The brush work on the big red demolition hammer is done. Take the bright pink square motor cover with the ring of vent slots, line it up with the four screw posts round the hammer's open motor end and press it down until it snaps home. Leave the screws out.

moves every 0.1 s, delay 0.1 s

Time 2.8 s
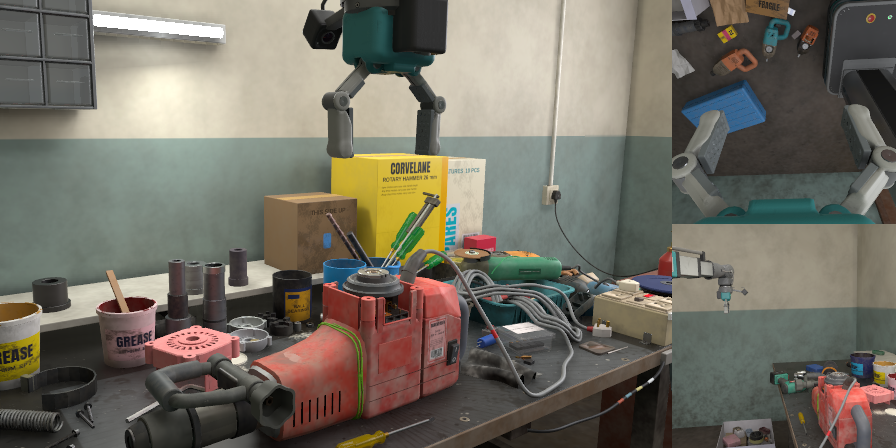C510 R510507363500600500581500558070e535458363

hold
R496500507
R491500518501499501500
R484500531502498502500
R479500541502497502500
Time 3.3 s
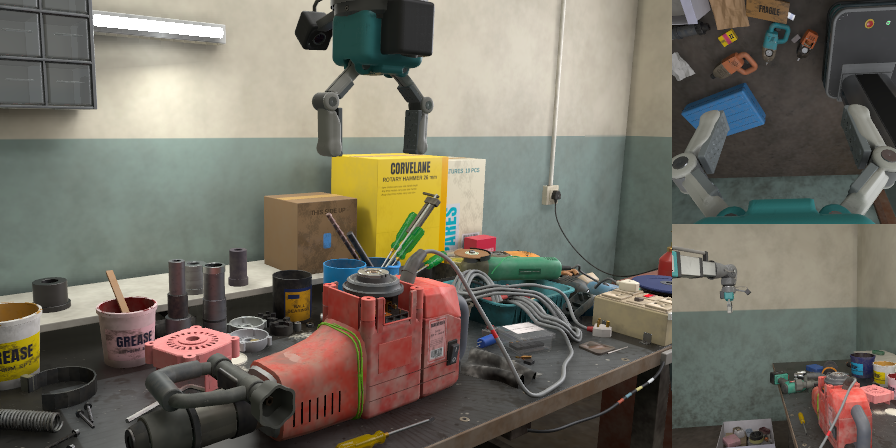C510 R507507368499600501580500559070e533458366

R476500546502497502500
R475500548502497502500
R475499548503497502500
R476499548503497503500
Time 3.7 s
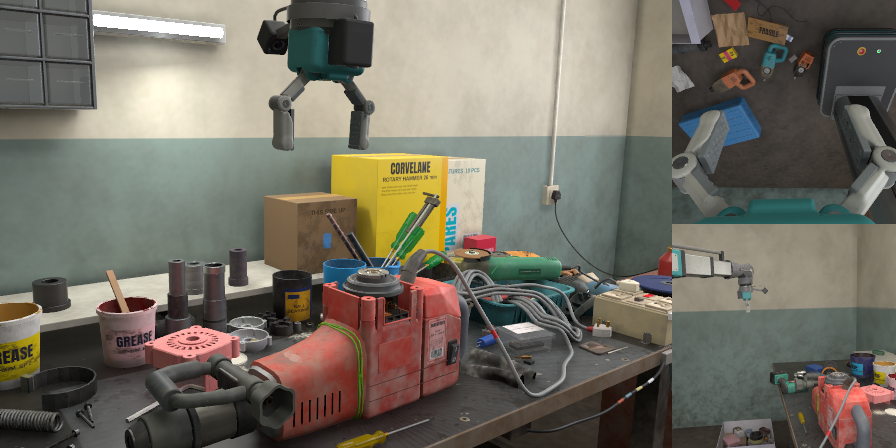C510 R496507388496600503578501563070e524458381

R476499547503497503500
R476499547503497502500
R475499547503497502500
R475499548503497503500
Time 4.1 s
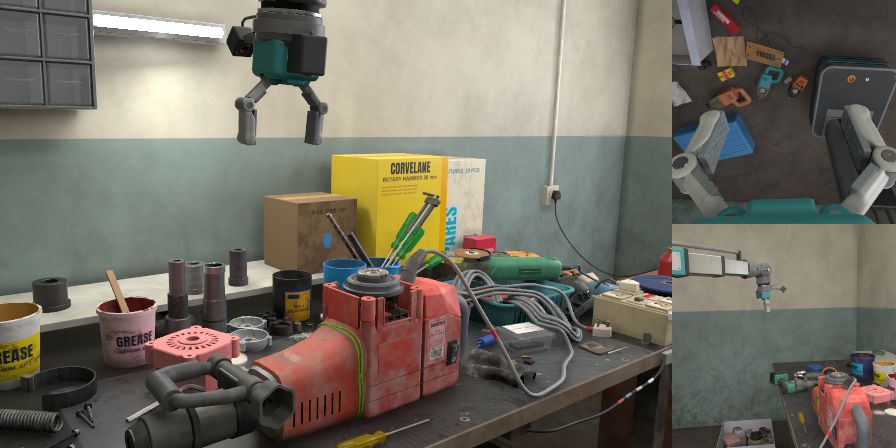C510 R485507409492599507575501567070e515458398

R476499548502497503500
R476499547502497502500
R475499547503497502500
R475499547503497502500
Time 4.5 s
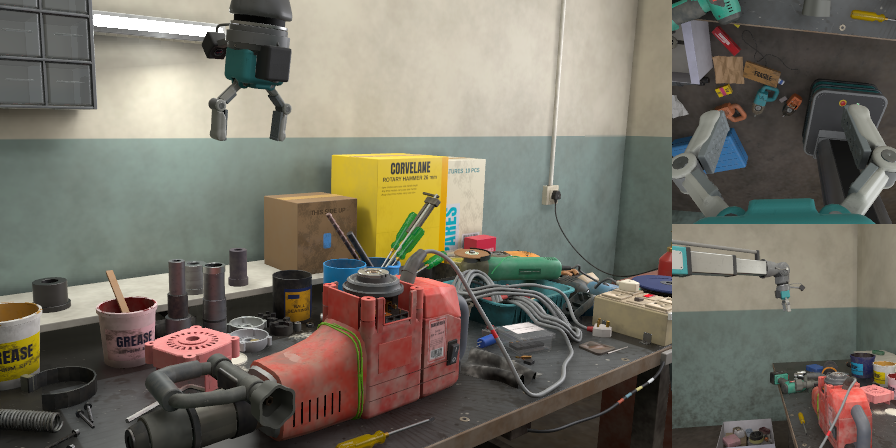C510 R474507430488599509571502570070e505458415

R476499547503497503500
R476498548503497503500
R476498548503497502500
R475498547502497502500
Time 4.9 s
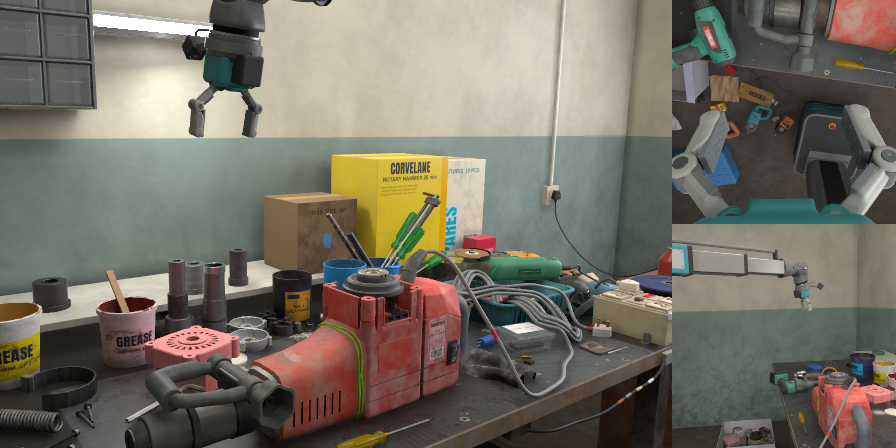C510 R465506448485598512568502573070e496458433

R475499547502497503500
R476498547503497503500
R476498547503497502500
R475498547503497502500
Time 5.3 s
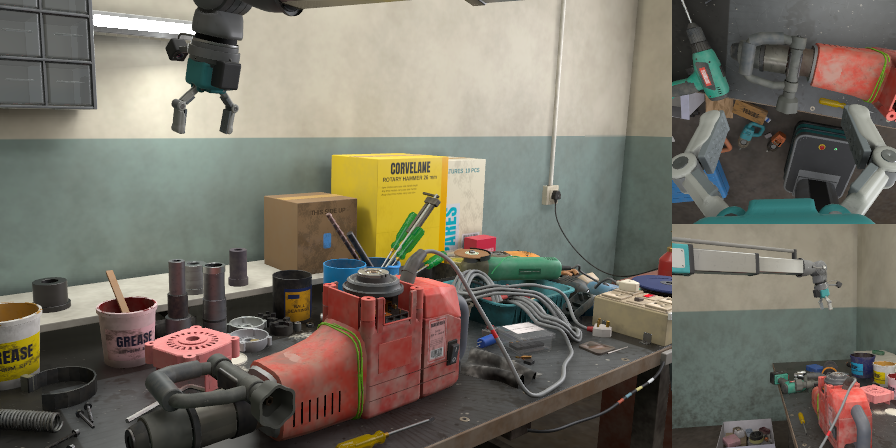C510 R452506472480597515564501576070e486458451

R475498548503497503500
R476498548502497503500
R476498547502497502500
R476498547503497502500
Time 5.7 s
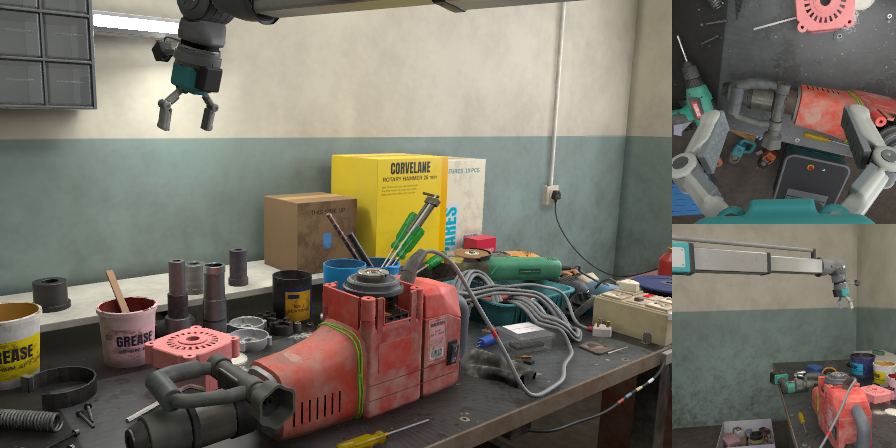C510 R441505493476596517561501579070e476458470

R477498543503497503500
R481498538502498502500
R486498529501498502500
R489499519
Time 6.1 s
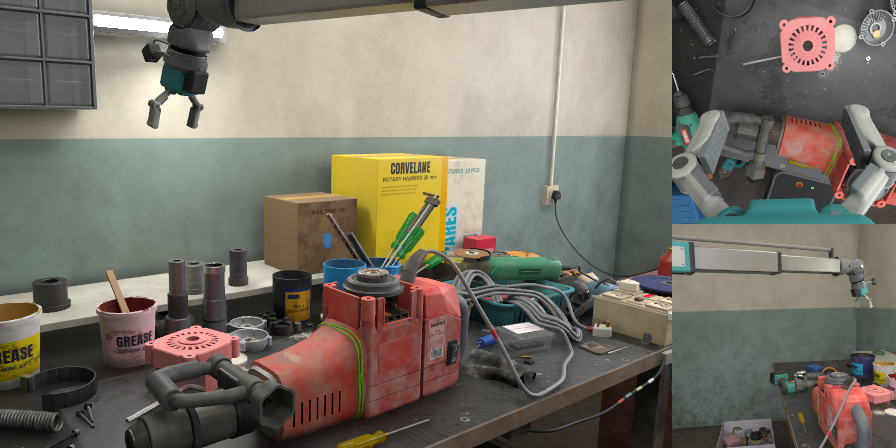C510 R432504510473594519558500582070e468458487

R494499510501499501500
R498499504
hold
hold
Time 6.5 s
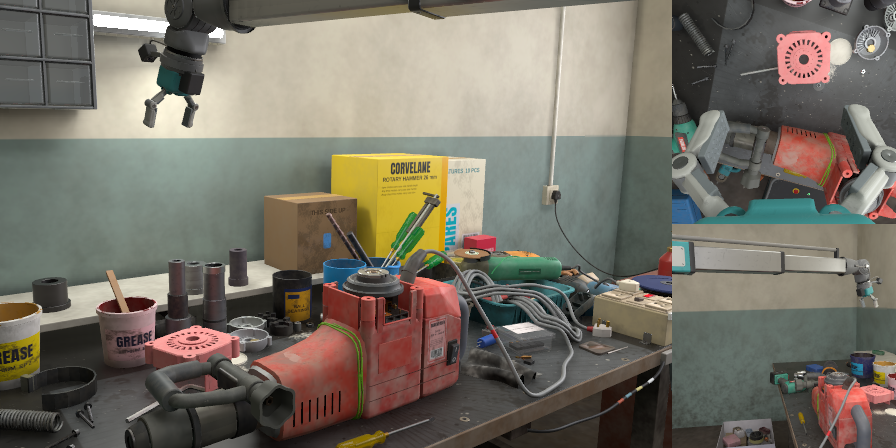C510 R429504514471594519556500583070e465458492

hold
R501501500
R501503500
R500507500e500507499
R500511500e499511499
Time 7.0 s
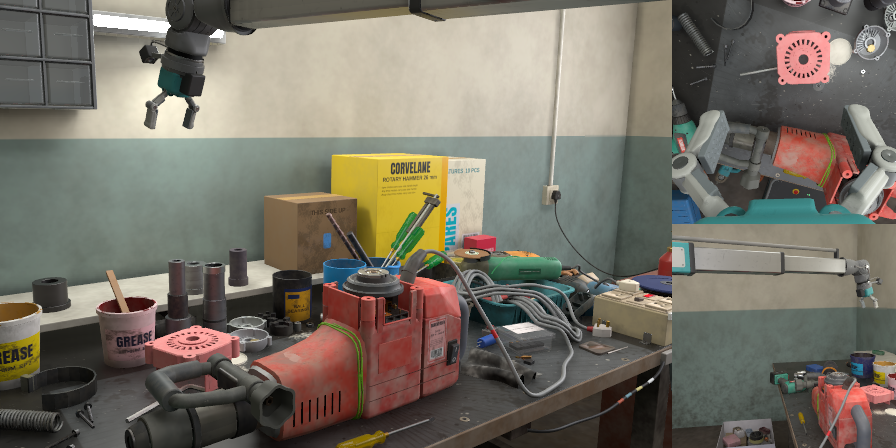C510 R430505514471594519556500583070e465459492

R500514499e499514499
R500517500e500517499
R500520500e499520500
R500523500e499521500
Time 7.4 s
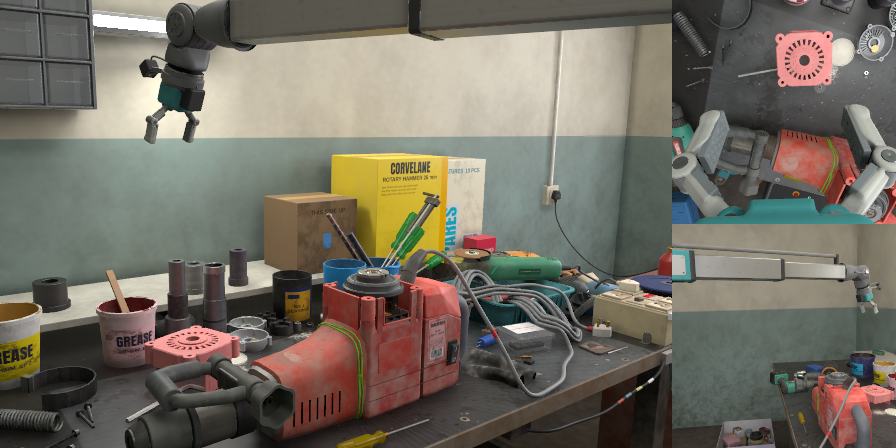C510 R430512514471594519556500583070e465465492

R500526500e498522501
R500528500e497522501
R500527500e498522501
R501527500e499522500
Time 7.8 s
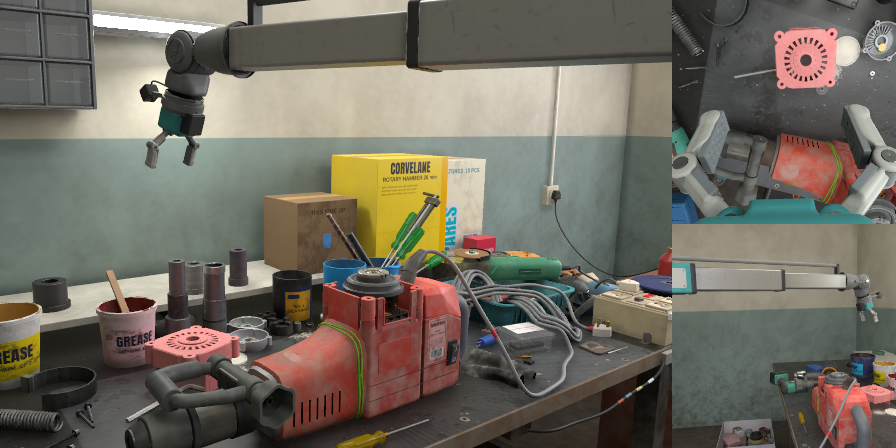C510 R430521514472594519556500583070e465475492

R501528500e499522500
R500527500e499522500
R500527500e499522500
R500528499e499522500
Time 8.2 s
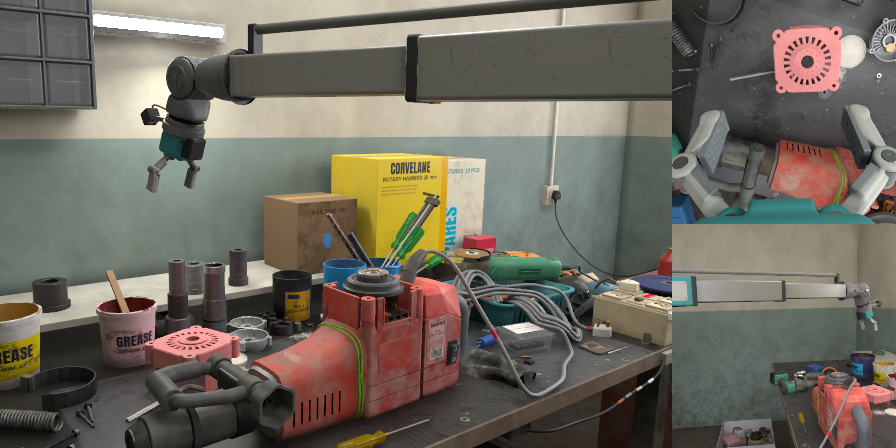C510 R430532514472594519556500583070e465485492

R500528500e499522500
R500527500e499522500
R500527500e500522500
R501527500e500522500
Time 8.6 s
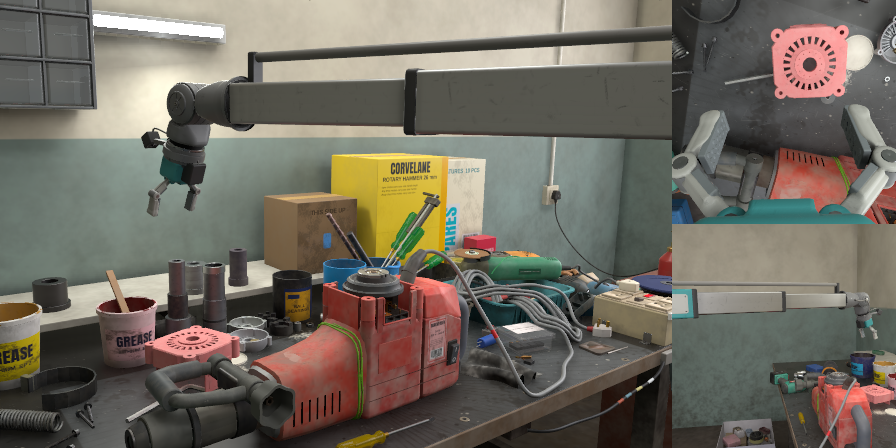C510 R430542514472594519556500583070e465495492

R500527500e499522500
R500528500e499522500
R500528500e499522500
R500528500e499522500
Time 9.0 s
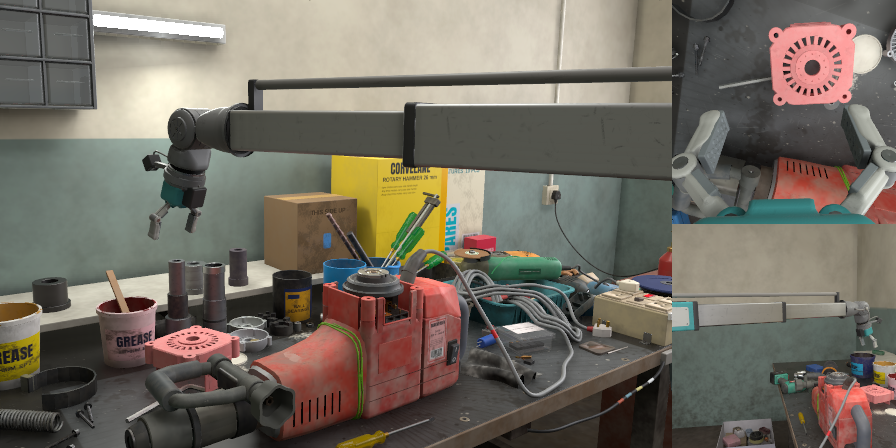C510 R430552514472594519556500583070e465505492

R500526500e500522499
R500527500e500522499
R501528499e499522500
R501528499e499522500
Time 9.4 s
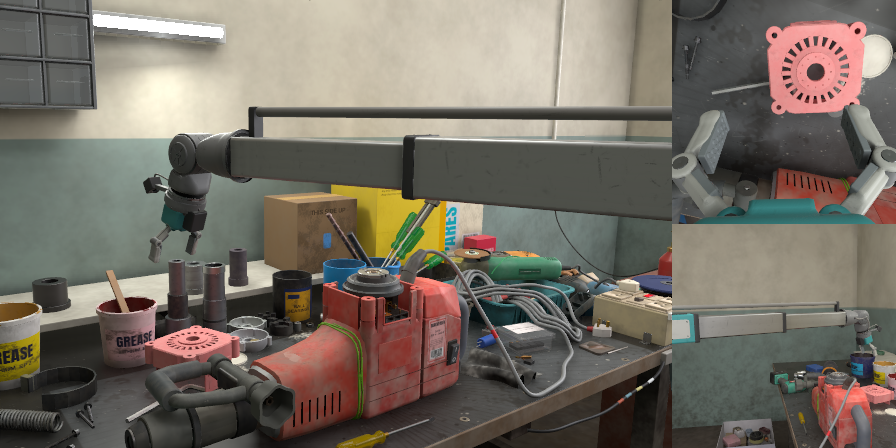C510 R430562514472594519556500583070e465515492

R500527500e499522500
R500528500e499522500
R500527500e499522500
R500527500e500522500
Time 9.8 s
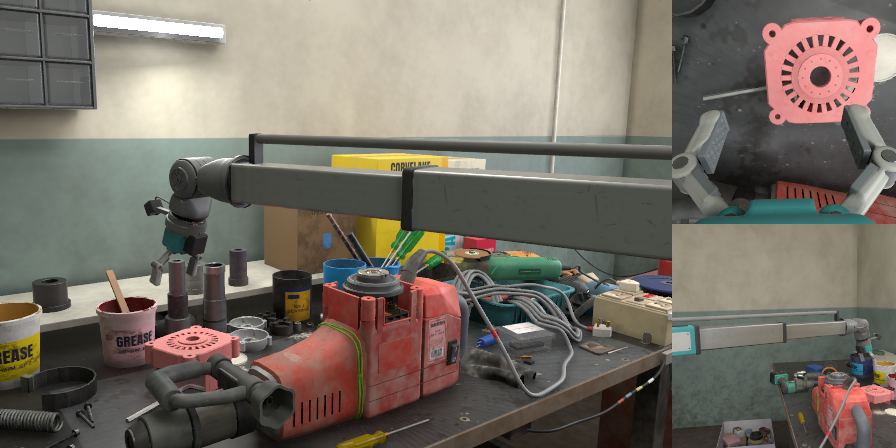C510 R430572514472594519556500583070e465525492

R500528500e499522500
R500528500e499522500
R500527500e500522500
R501527500e500522500
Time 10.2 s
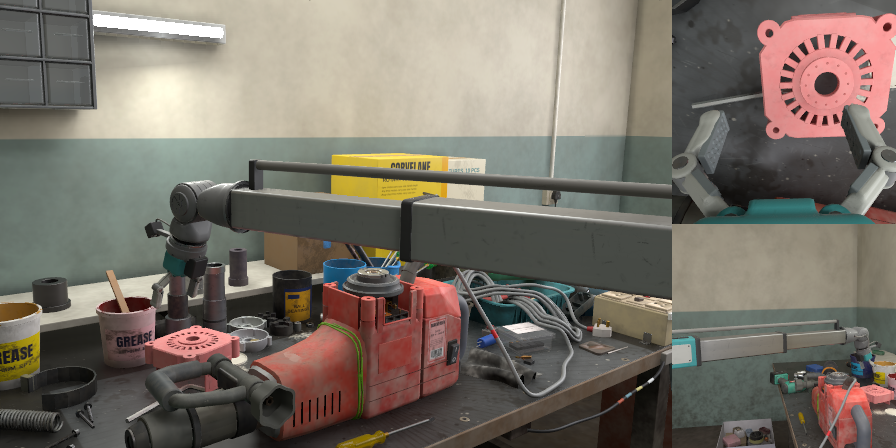C510 R430582514472594519556500583070e465535492

R501526500e500522500
R500525500e500522499
R500522500e501522499
R500517500e501518498
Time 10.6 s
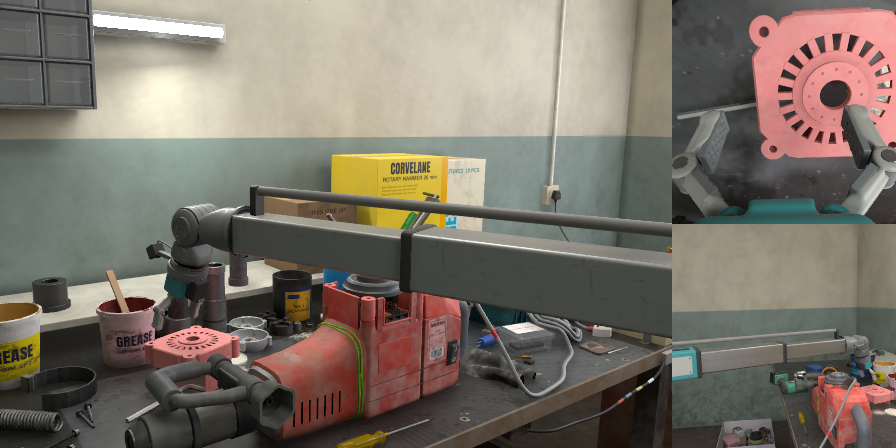C510 R430592514472594519556500583070e465545492

R500511500e500512499
R500506500e499507499
R500503499e500504499
hold
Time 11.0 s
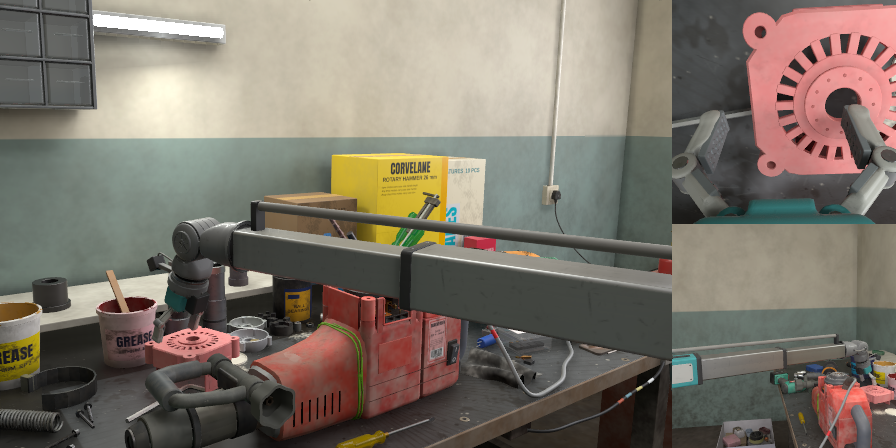C510 R429597514471594519556500583070e465551492

hold
hold
hold
R501500501
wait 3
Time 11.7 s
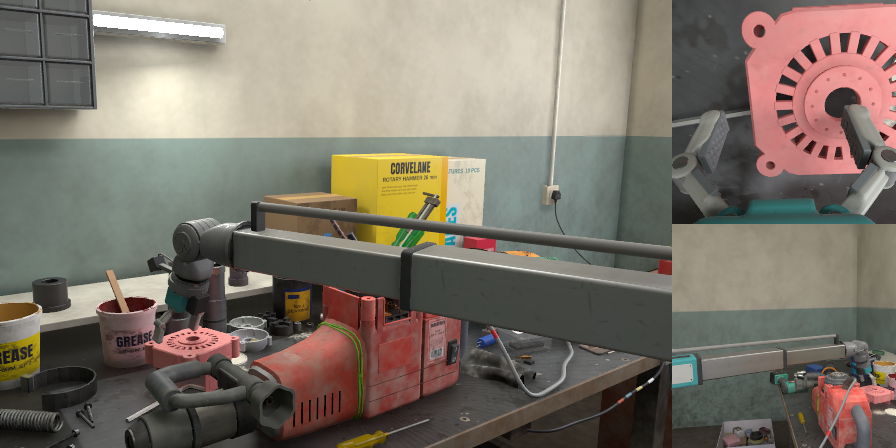C510 R430597515471594519556500583070e465551492

hold
R500500501
R500501501
R500503500
R500503499
R500503500
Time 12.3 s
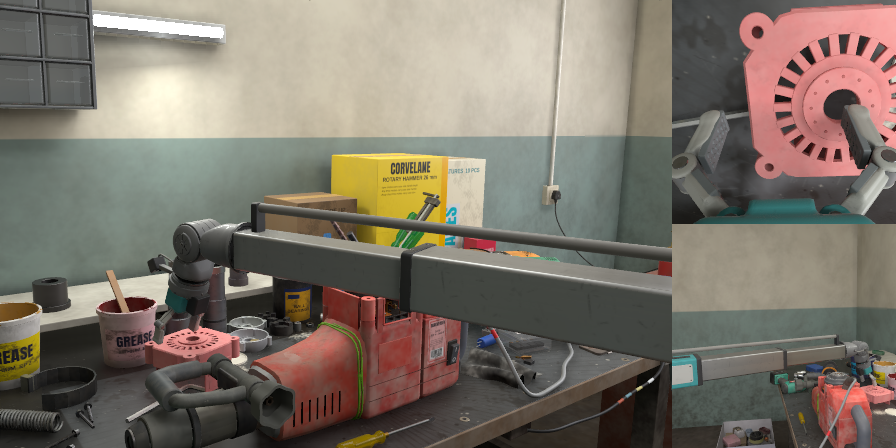C510 R430598515471594519556500583070e465552492

R500504500
R500504500
R500504500
R501504500
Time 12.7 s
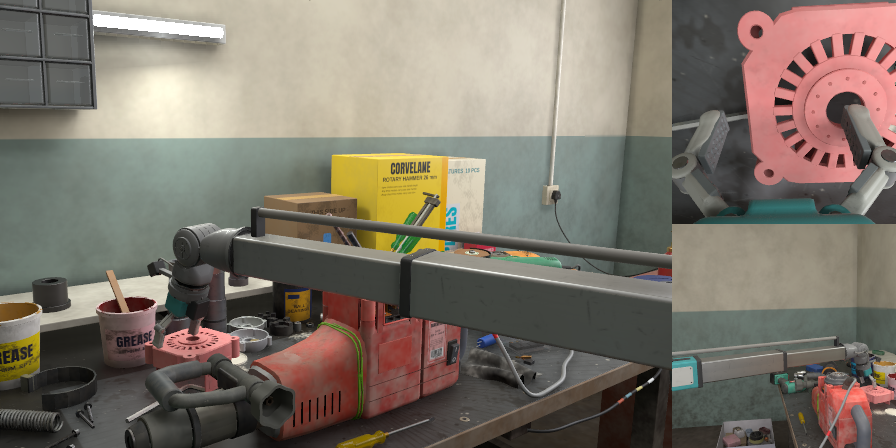C510 R430599515471594519556500583070e465553492

R501505500
R500504500
R500503500
R500503500
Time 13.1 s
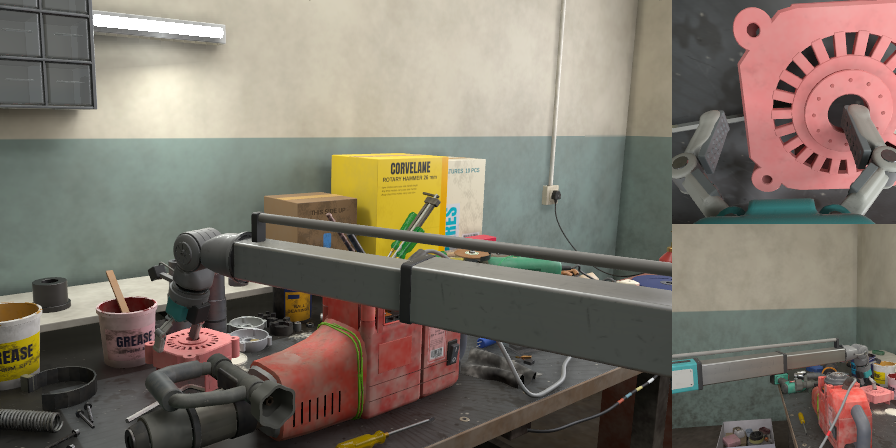C510 R430601515471594519556500583070e465555492

R500502499
R500502500
hold
hold
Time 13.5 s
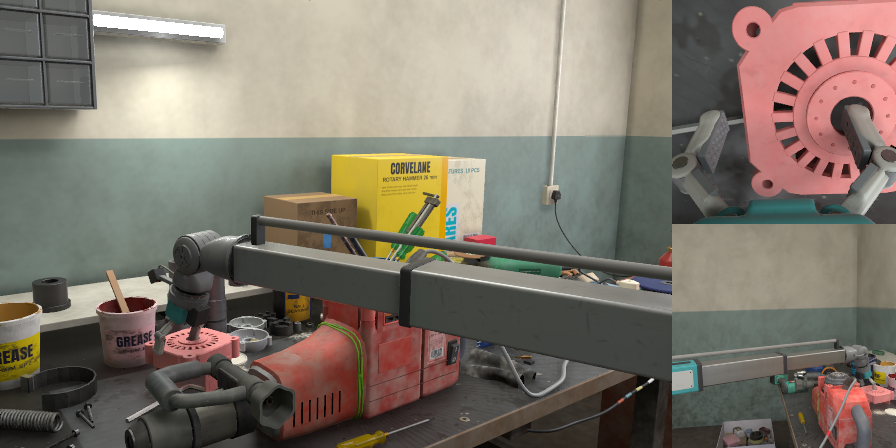C510 R430602515471594519556500583070e465557492

hold
R500499499500500500460
R500500499500500500460
R500500500500500500460
R500500500500500500460
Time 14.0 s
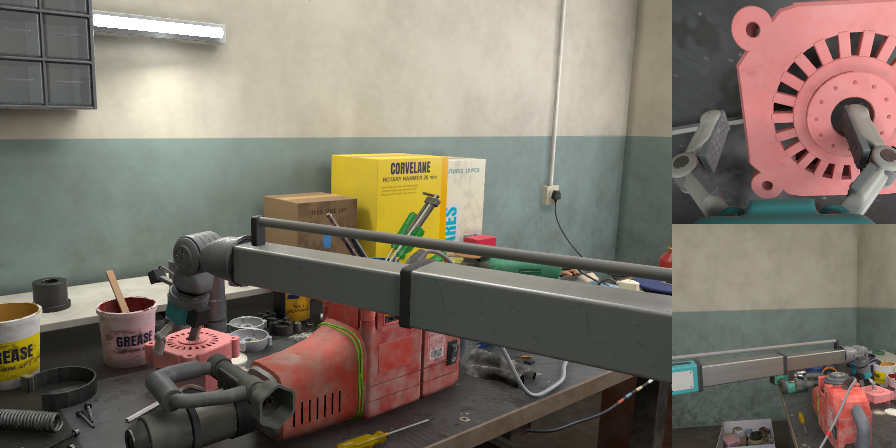C510 R430603515471594519556500583069e465557492

R500500500500500500460
R500500500500500500490
R500500500500500500490
R500500500500500500490
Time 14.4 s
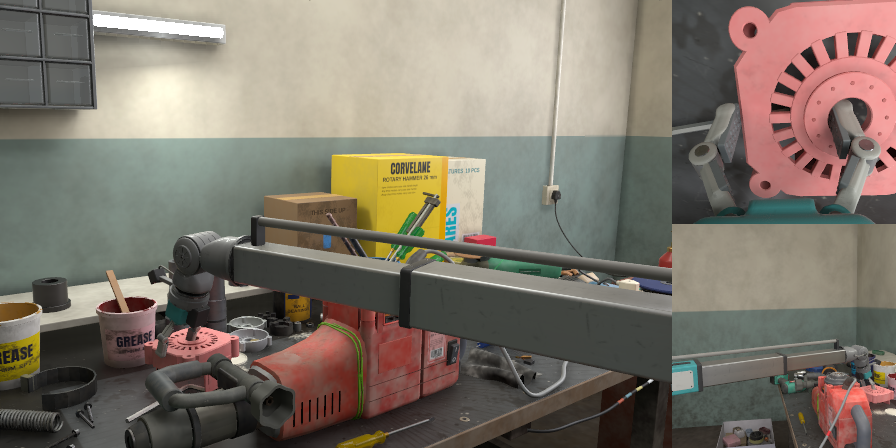C510 R430603515471594519556500583054e465557492

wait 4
R500499500
R500496500
R500492500e500492499
R501486500e500487499
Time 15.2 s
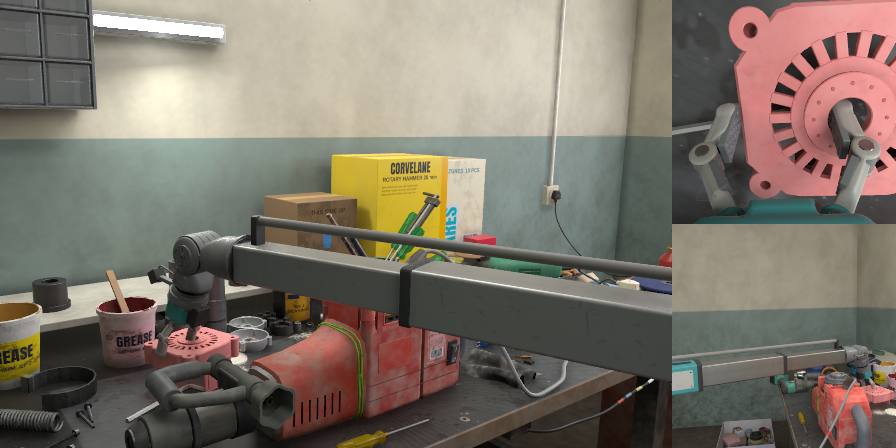C510 R430602515471594519556500583054e465556492

R501481500e500482499
R501477500e500479499
R500474499e501478498
R500470500e502478497
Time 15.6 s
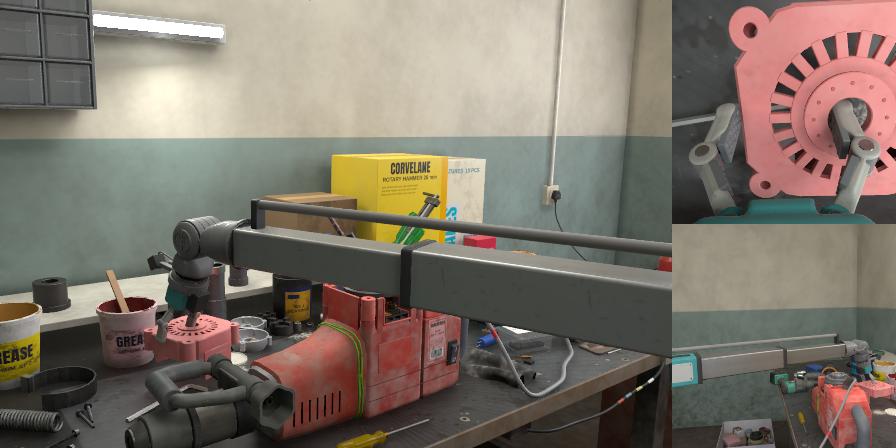C510 R430595515471594519556500583054e465549492

R500470500e502478497
R501470500e501478498
R500471500e500478499
R500472500e500478499
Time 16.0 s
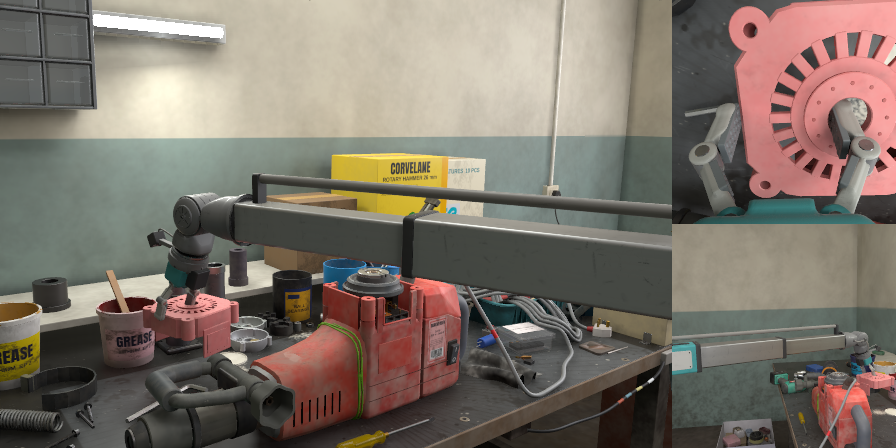C510 R430584515470593520556500583054e466539492

R500472500e500478499
R501472499e500478499
R501472499e500478499
R500471500e500478498
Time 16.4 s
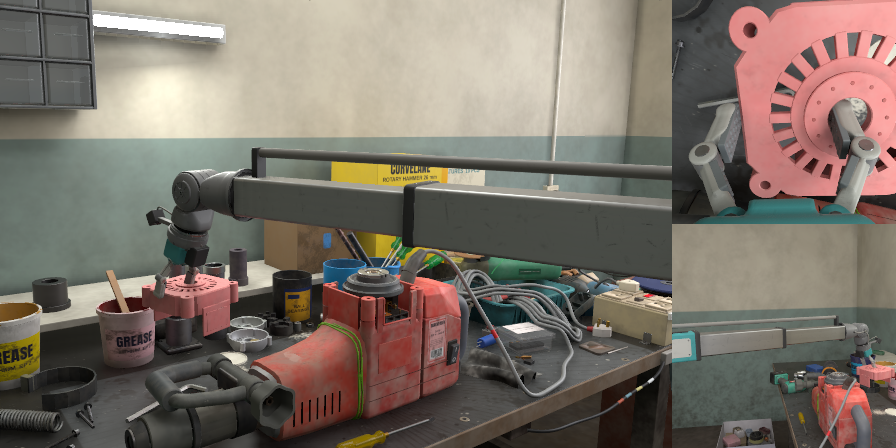C510 R430575515470593520556500583054e466529492

R500471500e500478499
R500472500e500478499
R501471500e500478499
R500472500e500478499
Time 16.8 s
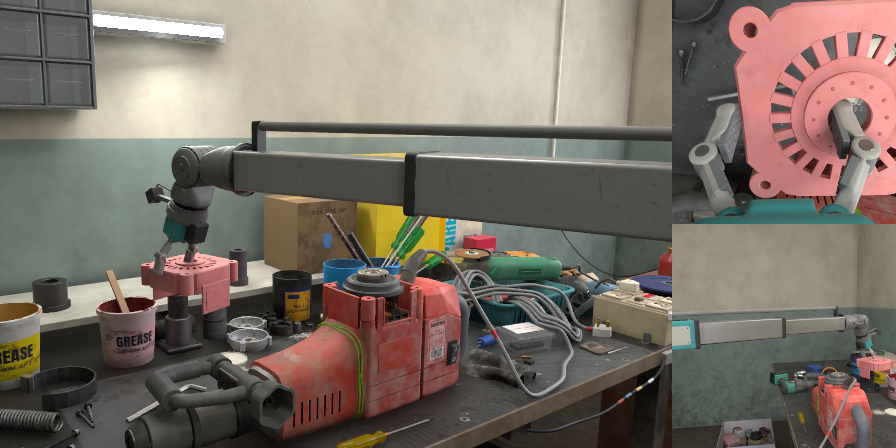C510 R430564515470593520556500583054e466519492

R500471500e500478499
R500472500e500478499
R501471500e501478498
R501472500e500478499
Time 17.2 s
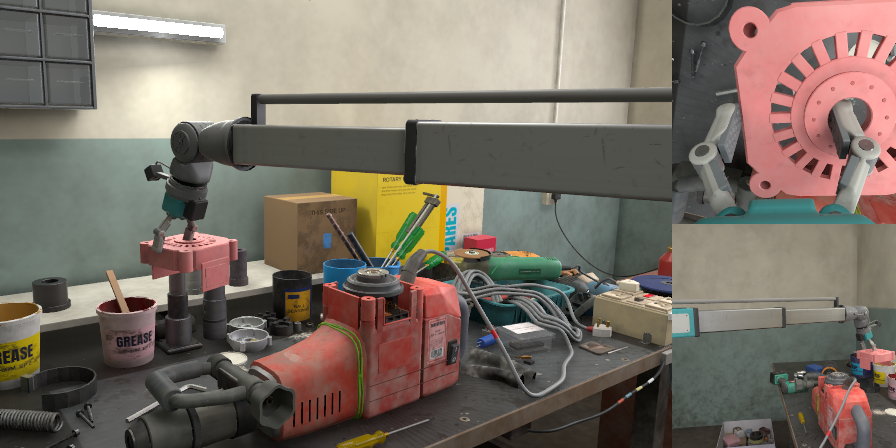C510 R430555515470593520556500583054e466509492

R501473499e500478499
R500476499e498478500
R500482500e497482500
R500489500e498489500
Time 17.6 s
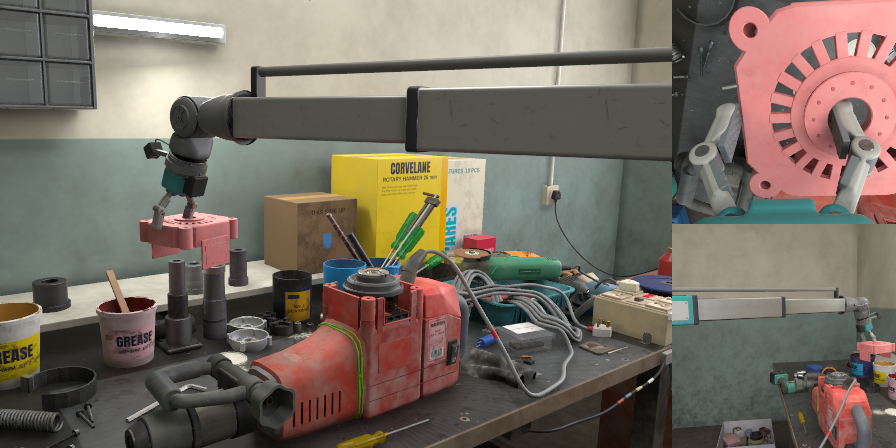C510 R430545515471594520556500583054e466499492

hold
hold
hold
R501499500
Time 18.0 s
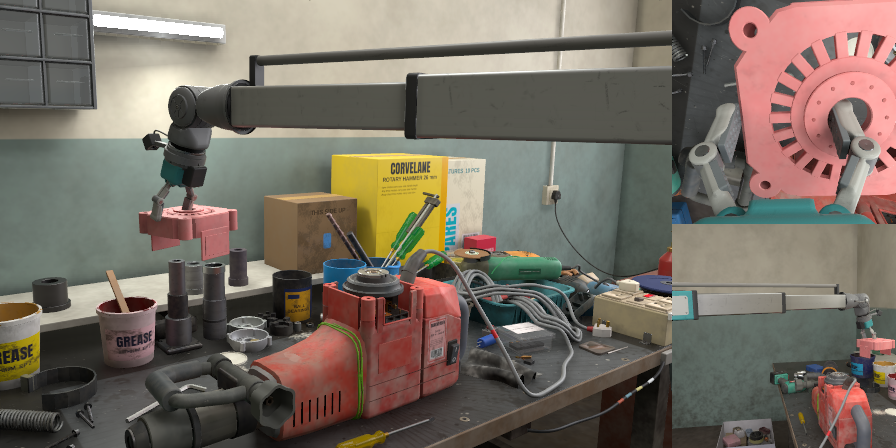C510 R430542515471594519556500583054e465496492

hold
R502499500
R510499497501502500500
R522499495501503500500
R535498492500504500500
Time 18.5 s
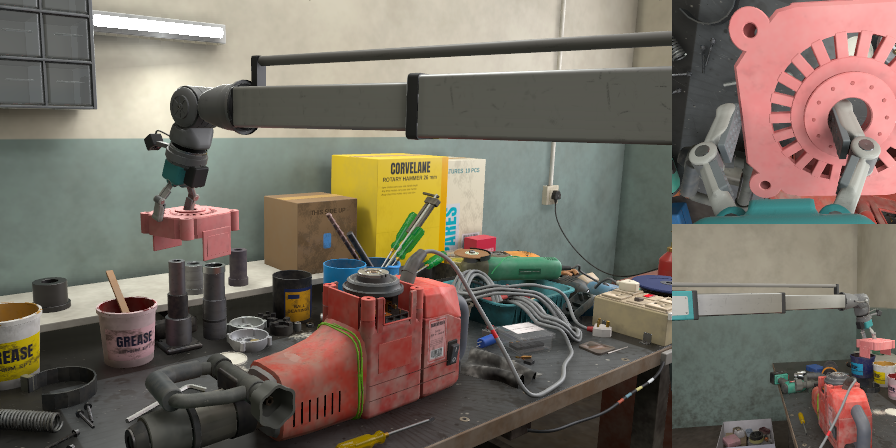C510 R431542514471594520557500582054e467496491

R544499491500505500500
R548500489500505500500
R549500489500505500500
R548499489500505499500
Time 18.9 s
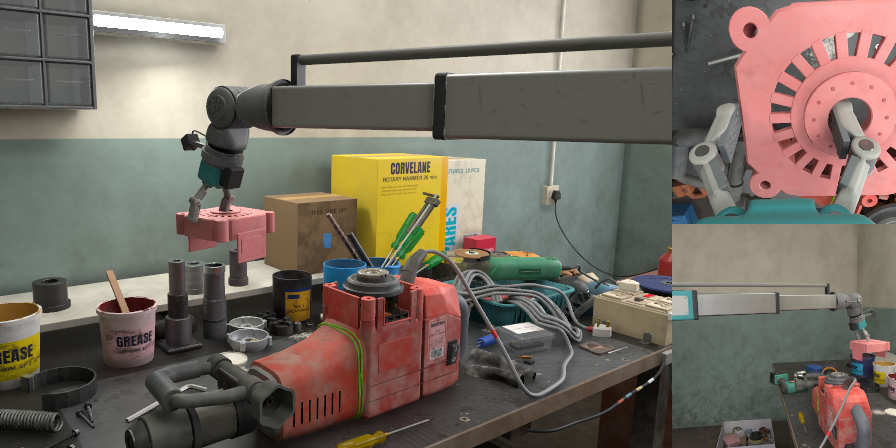C510 R449542511472594522563500578054e484496486

R548499490500505499500
R548500489500505500500
R548500489500505500500
R548500490500506500500
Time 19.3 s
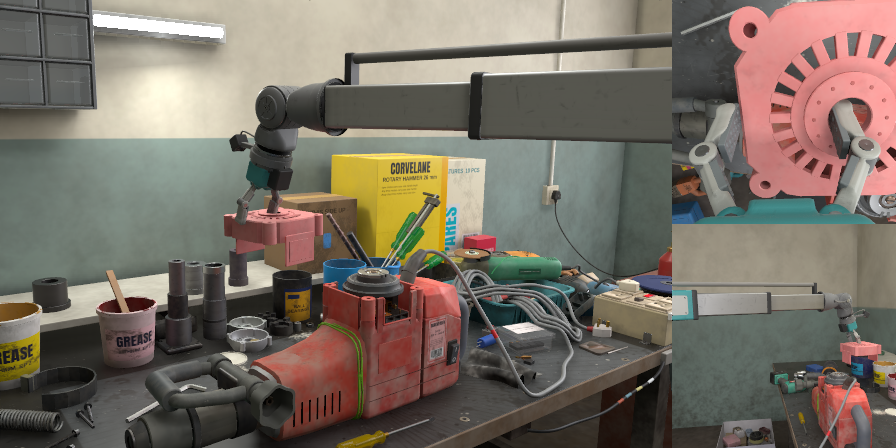C510 R470542506474594524568500573054e503496480

R548499490500506500500
R548499489500505500500
R548499489500505500500
R543500491499505499500
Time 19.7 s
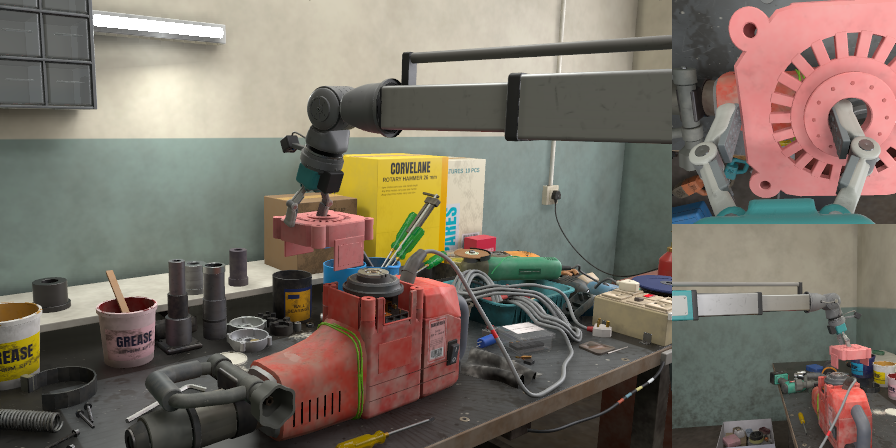C510 R491542502476594526574501567054e523496474

R536500492499504499500
R526500494500503500500
R518499496
R509499499
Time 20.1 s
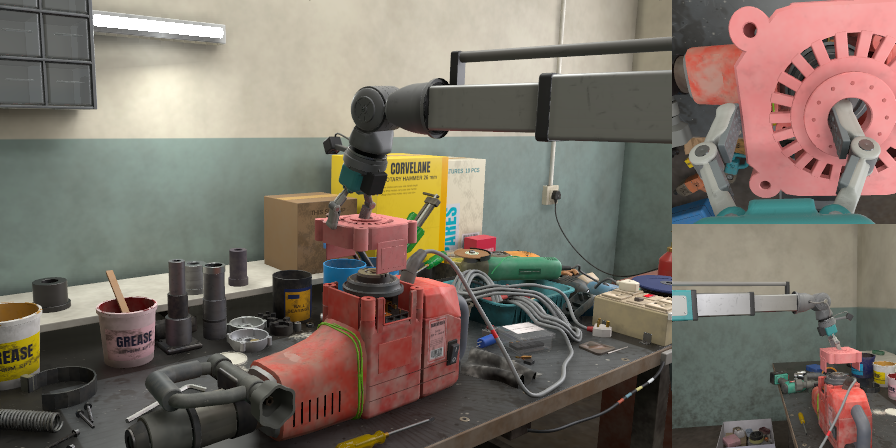C510 R507542499477594526578502562054e538496470

hold
R500500500
hold
hold
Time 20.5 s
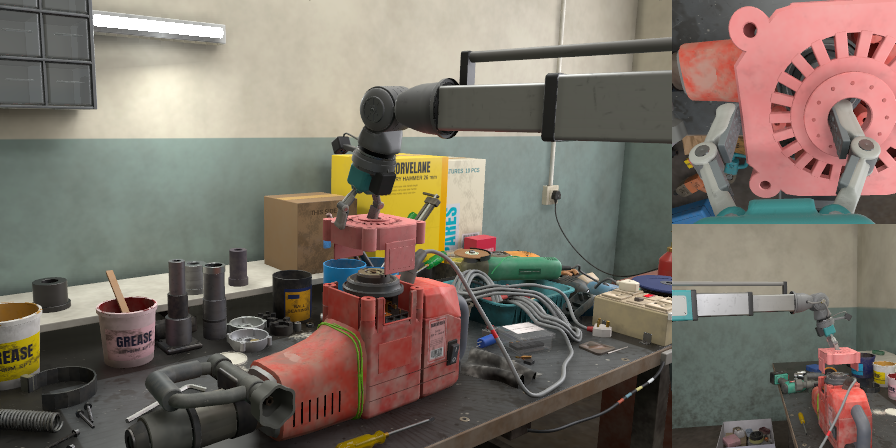C510 R509542498477594527579501562054e540496469

R500504499e499505499
R500512499e499512499
R500518500e499519500
R500519500e499519500
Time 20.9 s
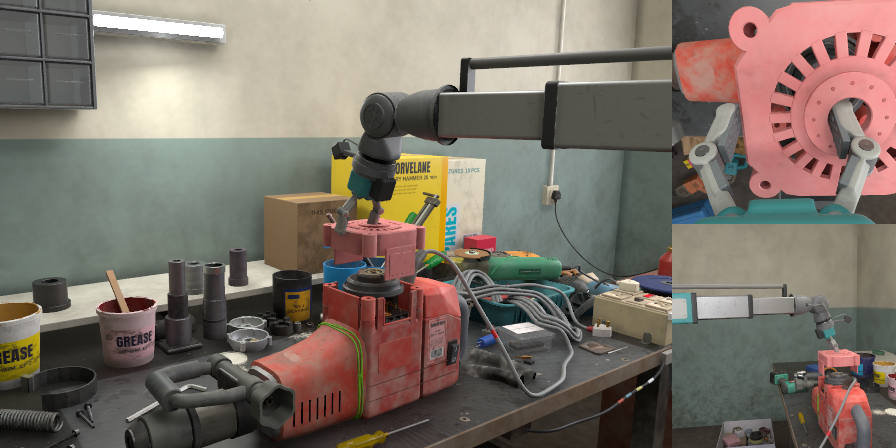C510 R509545498477594527579501562054e540498469

R500514500e499514500
hold
hold
hold
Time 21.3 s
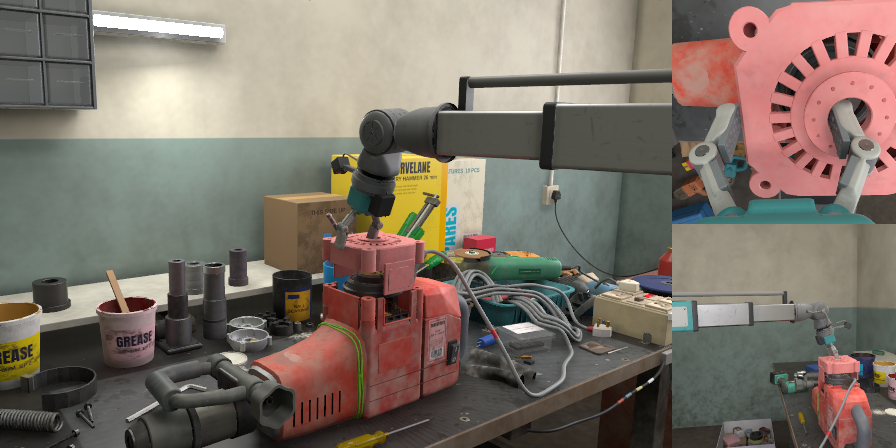C510 R509550498477594527578501562054e540504469

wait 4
R501501500
R501502500
R500502500
R500502499
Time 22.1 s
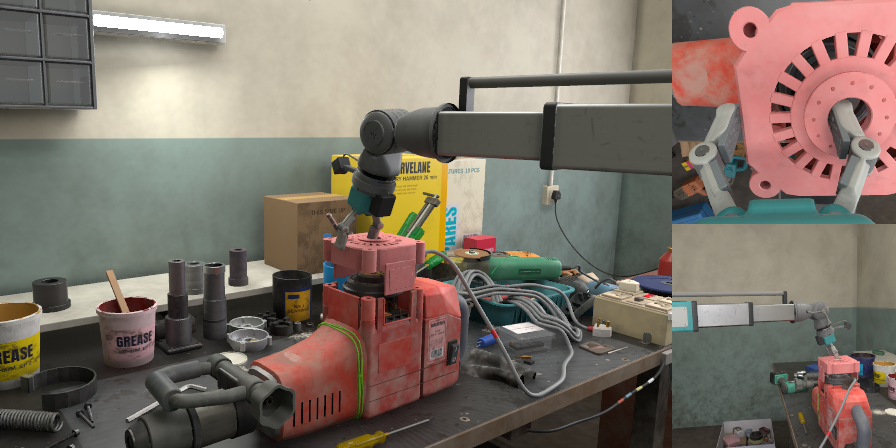C510 R510551498477594526578502562054e540505469

R500502499
R500503500
R500503500
R500504500
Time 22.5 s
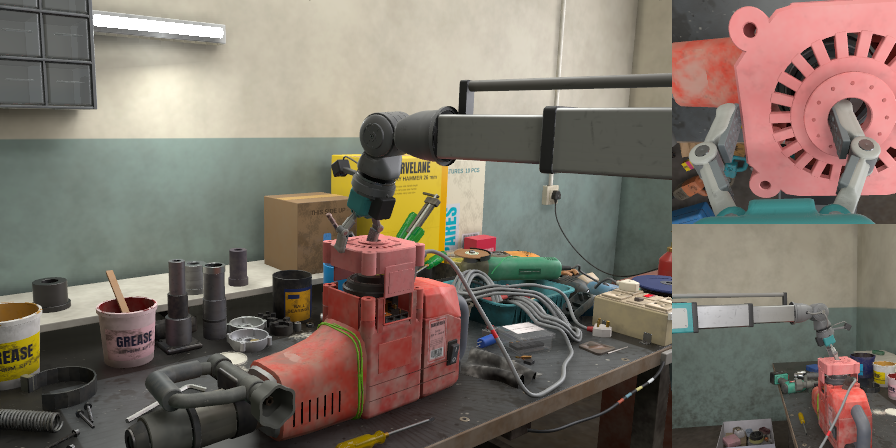C510 R509552498477594527578501562054e540506469

R501504500
R500504500
R500504500
R500505499
